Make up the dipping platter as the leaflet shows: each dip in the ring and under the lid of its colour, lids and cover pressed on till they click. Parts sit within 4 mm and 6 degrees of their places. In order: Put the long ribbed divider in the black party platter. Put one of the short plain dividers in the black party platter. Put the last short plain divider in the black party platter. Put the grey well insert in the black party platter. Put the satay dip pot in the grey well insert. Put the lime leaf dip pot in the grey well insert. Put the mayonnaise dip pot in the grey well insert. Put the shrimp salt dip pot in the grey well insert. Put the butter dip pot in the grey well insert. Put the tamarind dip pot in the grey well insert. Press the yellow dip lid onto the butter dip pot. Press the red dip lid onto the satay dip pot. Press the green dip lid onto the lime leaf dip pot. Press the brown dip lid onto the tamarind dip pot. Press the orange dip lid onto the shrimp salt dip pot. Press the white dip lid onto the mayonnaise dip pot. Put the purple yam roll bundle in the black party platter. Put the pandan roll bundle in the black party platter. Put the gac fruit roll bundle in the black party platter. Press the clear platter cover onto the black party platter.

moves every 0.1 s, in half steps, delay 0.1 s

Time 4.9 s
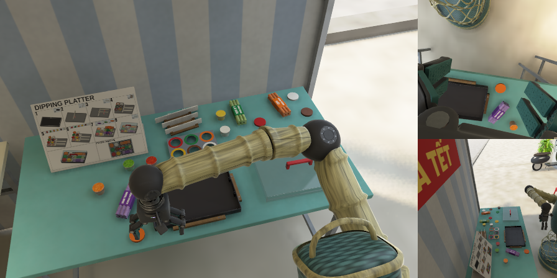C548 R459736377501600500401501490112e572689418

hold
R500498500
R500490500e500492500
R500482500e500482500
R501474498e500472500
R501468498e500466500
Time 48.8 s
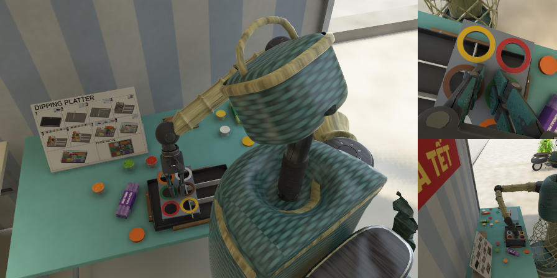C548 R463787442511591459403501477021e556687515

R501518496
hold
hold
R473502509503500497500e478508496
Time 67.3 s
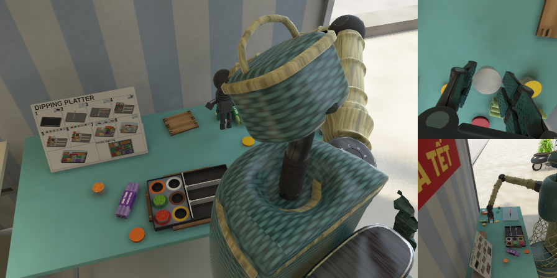C548 R510784536501600500477500597047e609663511

R426456404
R420478397
R419492395e418486511
R420498393e416494510
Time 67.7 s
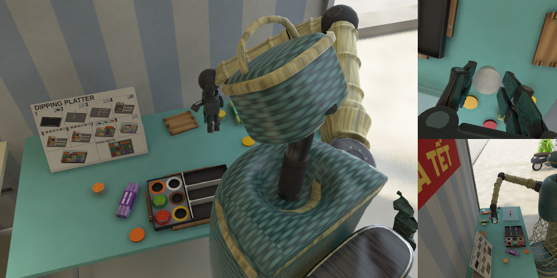C548 R493773514502600501477500597047e594655513

R422500394e409496507
R421500396e404494503
R420502393e395498499
R421508396
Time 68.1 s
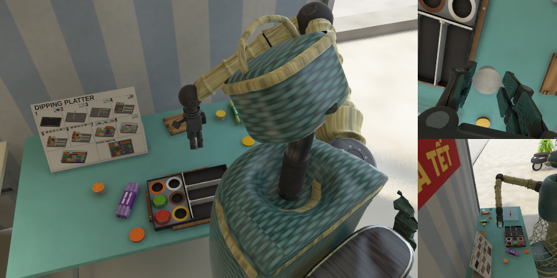C548 R475773491502600501477500597047e572654514

R424522399
R428542405
R444556428
R470560462
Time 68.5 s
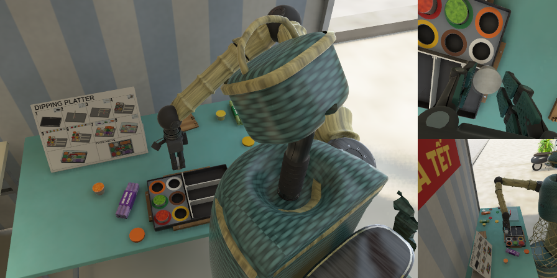C548 R459780470502600501477500597047e548658511

R491548486
R499522497
hold
hold
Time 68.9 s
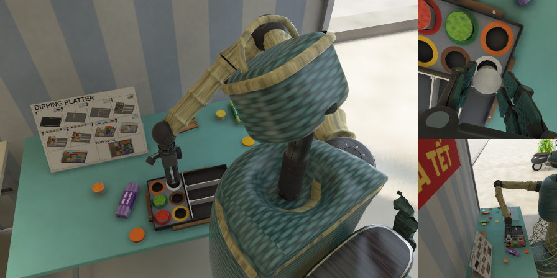C548 R457788467501600500477500597047e544662511

hold
hold
R502500501
R501498503
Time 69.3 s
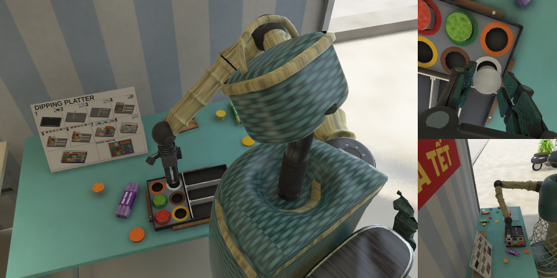C548 R457788466501600500477500597047e544662511

hold
R500500500
hold
hold
